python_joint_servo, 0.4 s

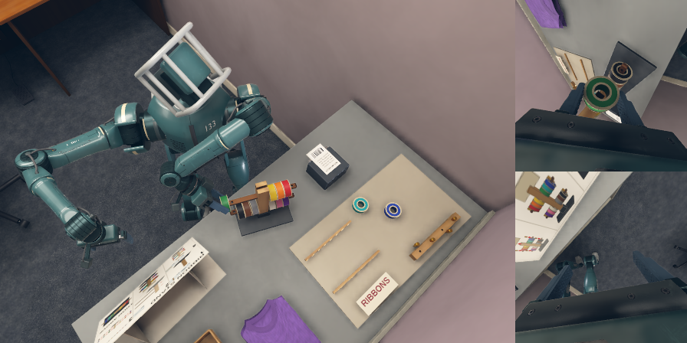R joints 126 61 -110 101 -71 98 -141, 432 -319 162, 0 0 -100, 0 -100 0, 110. L joints 143 -3 -115 102 -64 100 10, 379 59 198, 33 63 -70, -86 -10 -50, 57. Torso joints 351. Base. Camera 765 116 1274, -41 6 -91, 18 98 -1
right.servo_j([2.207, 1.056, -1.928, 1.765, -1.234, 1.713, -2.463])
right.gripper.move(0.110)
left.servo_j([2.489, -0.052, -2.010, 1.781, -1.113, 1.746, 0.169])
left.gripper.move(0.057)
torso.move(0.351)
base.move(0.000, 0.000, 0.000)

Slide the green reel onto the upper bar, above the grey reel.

left.servo_j([2.514, 0.071, -2.036, 1.921, -1.148, 1.724, 0.179])
left.gripper.move(0.051)
